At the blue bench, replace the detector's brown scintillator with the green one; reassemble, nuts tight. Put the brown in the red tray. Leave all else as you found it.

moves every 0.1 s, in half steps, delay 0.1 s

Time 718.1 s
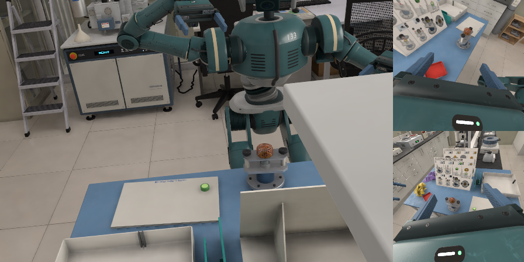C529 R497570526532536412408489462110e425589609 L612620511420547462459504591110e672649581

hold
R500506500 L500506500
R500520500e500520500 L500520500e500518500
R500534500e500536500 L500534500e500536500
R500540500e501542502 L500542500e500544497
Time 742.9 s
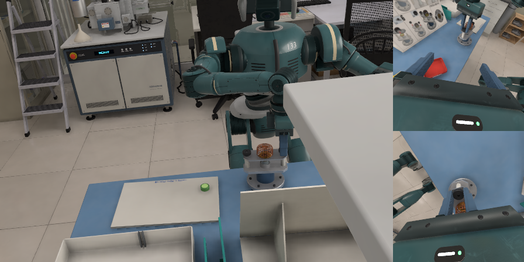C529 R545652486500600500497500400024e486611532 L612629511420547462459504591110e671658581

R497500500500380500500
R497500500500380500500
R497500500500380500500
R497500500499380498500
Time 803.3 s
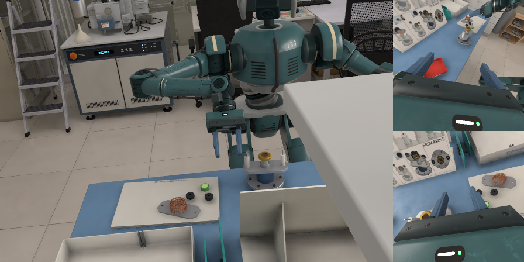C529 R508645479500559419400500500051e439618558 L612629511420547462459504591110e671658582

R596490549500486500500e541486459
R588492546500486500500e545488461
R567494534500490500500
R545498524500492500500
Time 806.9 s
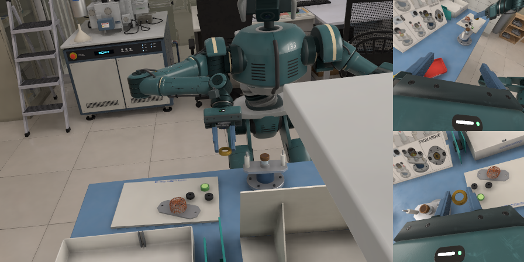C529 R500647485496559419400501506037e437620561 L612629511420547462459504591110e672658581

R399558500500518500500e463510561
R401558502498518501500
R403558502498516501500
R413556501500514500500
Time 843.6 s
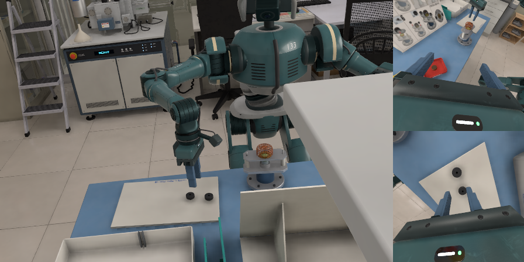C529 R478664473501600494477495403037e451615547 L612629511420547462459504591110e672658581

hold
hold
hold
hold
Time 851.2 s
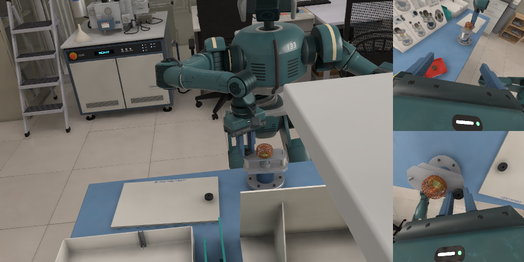C529 R518652488500600500407500464024e465605540 L612629511420547462459504591110e672658581

R500504497501618502500
R500504497501618502500e501490502
R500504497501618502500
R499504498501616502500
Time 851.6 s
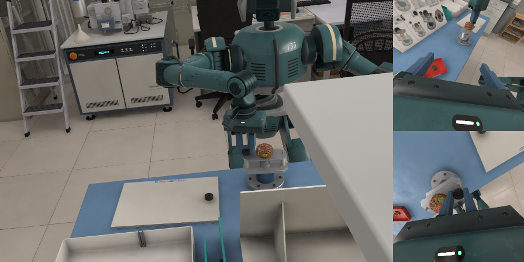C529 R518652488500600501411500546024e465604540 L612629511420547462459504591110e672658581

R499504498501616502500
R499504498503618503500
R499504498503618503500e505484503
R499504498503610503500
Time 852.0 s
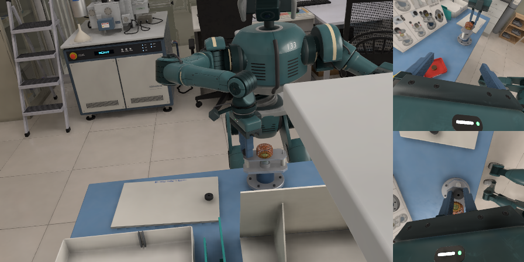C529 R519652488500600500476500597024e465602541 L612629511420547462459504591110e672658581

R499504498501570502500
hold
hold
hold
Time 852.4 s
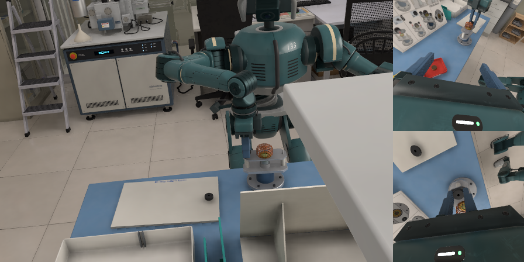C529 R519652488500600500517500599024e465600541 L612629511420547462459504591110e672658581

R500500500500500500500
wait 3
R499502498500488500514
R499504498500470500506
R499504498500434500500
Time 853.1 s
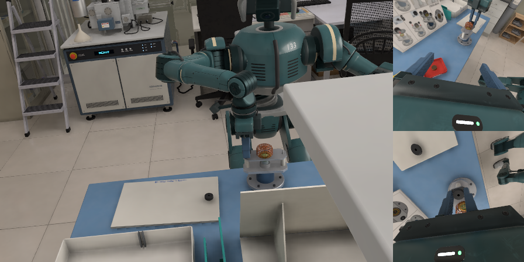C529 R518653488500600500511500599029e465600541 L612629511420547462459504591110e672658581

R500500500500400500500
R500500500499382498500
R500500500499378498500
R500500500499378498500
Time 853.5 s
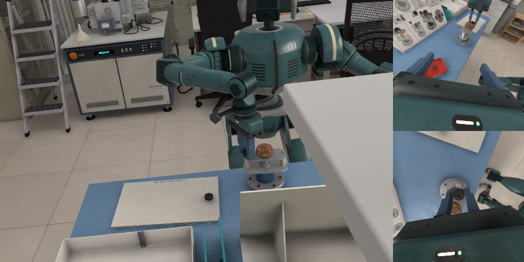C529 R518653488500600501443500582030e465602541 L612629511420547462459504591110e672658581

R500500500499378498500
R500500500499378498500e497506500
R498500501499378498500
R500500500499380498500
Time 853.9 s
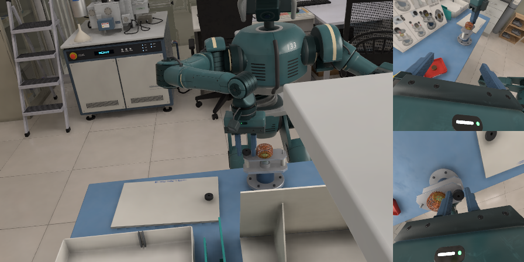C529 R518653488500600500400500508030e465604540 L612629511420547462459504591110e672658581

R500500500499380498500
R500500500499378498500
R500500500499378498500e500502500
R500500500499378498500
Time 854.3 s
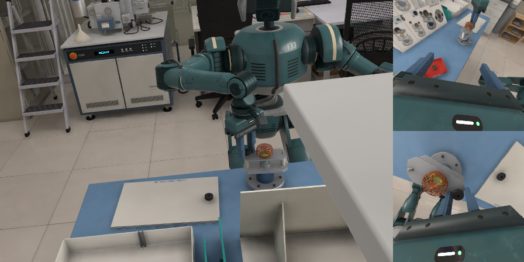C529 R518653488500600500430500429030e465606540 L612629511420547462459504591110e672658581

R500500500499378498500
R500500500500378500500
R500500500500378500500
R500500500499378498500
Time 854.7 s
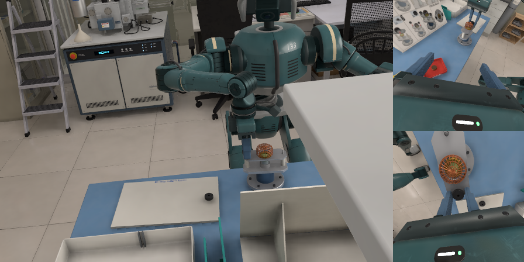C529 R518653488500600500511500401030e465608540 L612629511420547462459504591110e672658581

R500500500499378498500
R500500500499378498500e500500500
R500500500499378498500
R500500500499380498500
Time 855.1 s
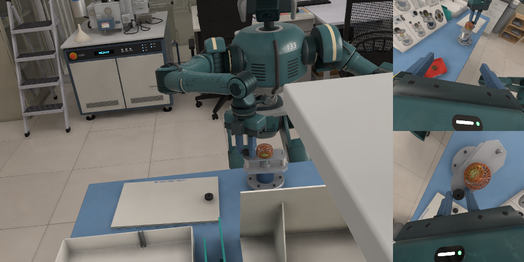C529 R518653488500600500584500445030e465609539 L612629511420547462459504591110e672658581

R500502500500388500491
R500500500500434500500
R500500500500494500500
R498500501501556502500
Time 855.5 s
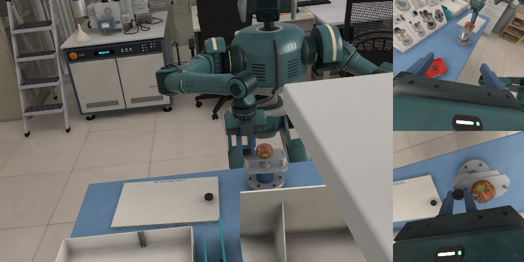C529 R518653488500600500600500503024e465610539 L612629511420547462459504591110e672658581

R500500500501598502500
R500500500501618502496
R500500500501622502500e500486503
R500500500501624502500
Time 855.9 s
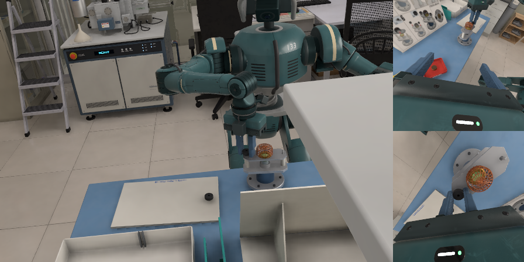C529 R518653488500600500579500438024e465610539 L612629511420547462459504591110e672658581

R500500500501624502500
R500500500501622502500
R500500500501622502500
R500500500500624503500
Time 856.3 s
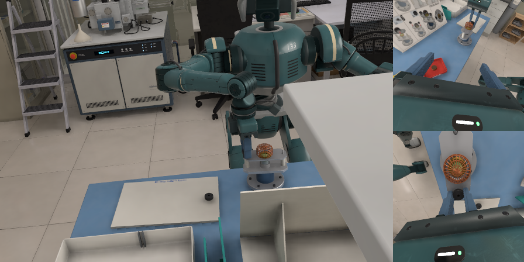C529 R518653488500600501502501400024e465607540 L612629511420547462459504591110e672658581

R502500499500624503500
R502500499501624502500
R502500499500622500500
R500500497500622500500e500488503
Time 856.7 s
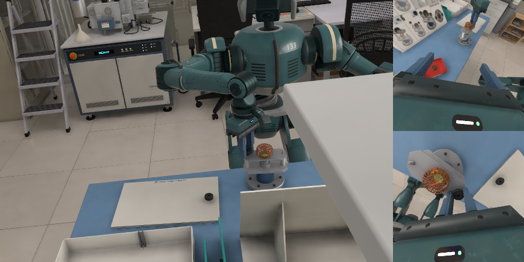C529 R518653488500600500423500436024e465607540 L612629511420547462459504591110e672658581

R500500497501622502500
R500500497501622502500
R500500497501624502500
R499500498500624503500
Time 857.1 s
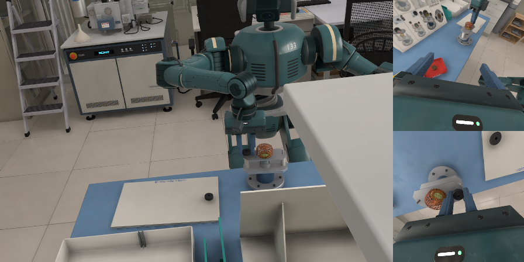C529 R518653488500600501402500519024e465605540 L612629511420547462459504591110e672658581

R499500498500624503500
R499500498500622503500
R499500498501622502500e503484503
R499500498501622502500
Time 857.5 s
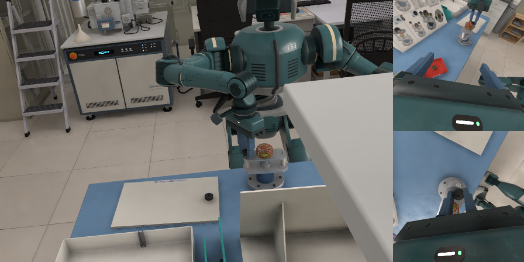C529 R518653488500600500453500588024e465603541 L612629511420547462459504591110e672658581

R499500498501616502500
R499500498501574502500
R499500498501530502500
hold
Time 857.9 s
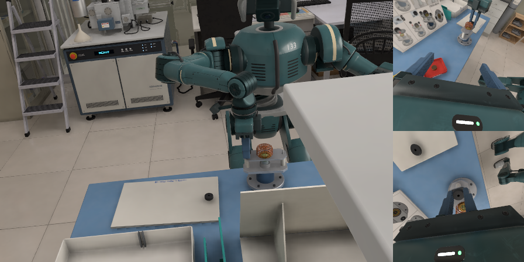C529 R518653488500600500517500599024e465601541 L612629511420547462459504591110e672658581

hold
R499500498500486500515
R499500498500470500506
R500502500500434500500
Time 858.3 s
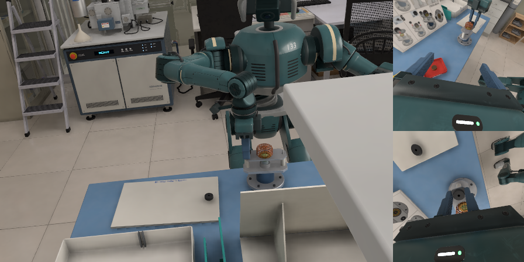C529 R518653488500600500512500599030e465601541 L612629511420547462459504591110e672658581

R501500502500398500500
R501500502500380500500
R498500501499380498500
R500500500499378498500
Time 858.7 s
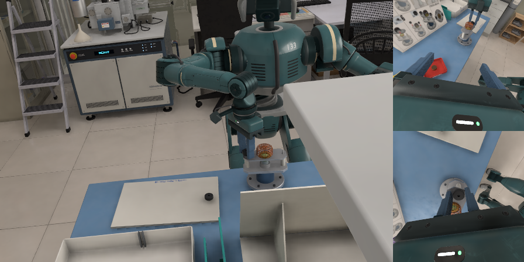C529 R518653488500600500443500582030e465603541 L612629511420547462459504591110e672658581

R500500500499378498500e499506498
R500500500500378500500
R500500500499378498500
R500500500499378498500
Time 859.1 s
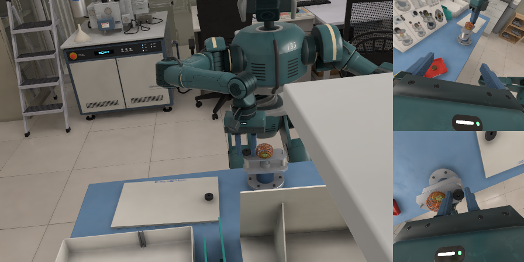C529 R518653488499600500400499509030e465604540 L612629511420547462459504591110e672658581

R499500498499378498500
R500498500499378498500e500502500
R500500500500380500500
R500500500499378498500
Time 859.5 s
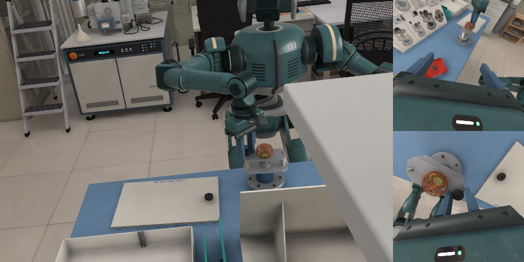C529 R518653488500600500430500429030e465606540 L612629511420547462459504591110e672658581

R500500500499378498500
R500500500499378498500
R500498500500378500500
R500498500500378500500
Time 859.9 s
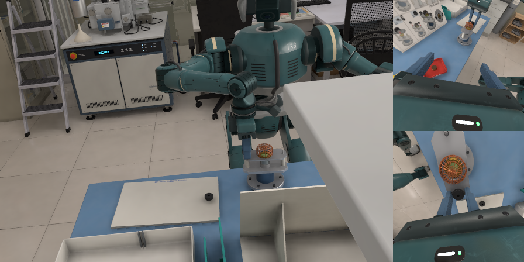C529 R518653488500600500511500401030e465608540 L612629511420547462459504591110e672658581

R500500500499378498500e500498500
R500502500499378498500
R500500500499380498500
R500500500500378500500
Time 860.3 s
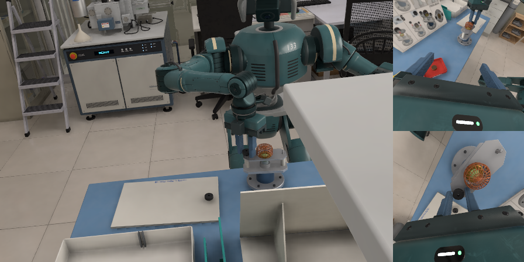C529 R518653488500600500584500445030e465608540 L612629511420547462459504591110e672658581

R500500500500388500491
R500498500500434500500
R500498500500494500500
R500500500500556500500
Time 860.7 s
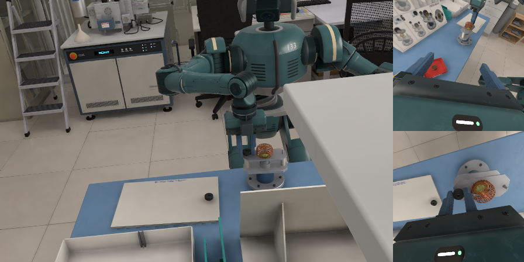C529 R518653488499600500600500503024e465610539 L612629511420547462459504591110e672658581

R500500500500598500496
R500500500501618502500
R500500500501622502500e500488503
R500500500501624502500
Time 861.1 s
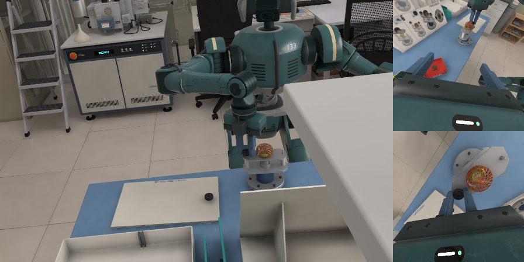C529 R518653488500600500579500438024e465610539 L612629511420547462459504591110e672658581

R500500500501624502500
R500500500501622502500
R500500500501622502500
R500500500501622502500
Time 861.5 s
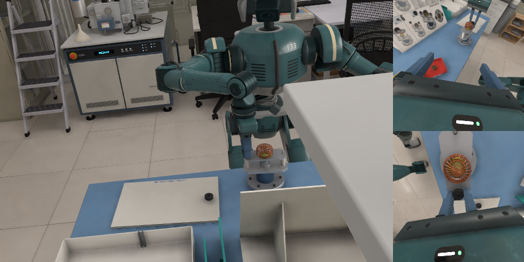C529 R518653488500600500502500400024e465608540 L612629511420547462459504591110e672658581

R502500499501622502500
R502500499501622502500
R502500499501624502500e500488503
R500500497501624502500
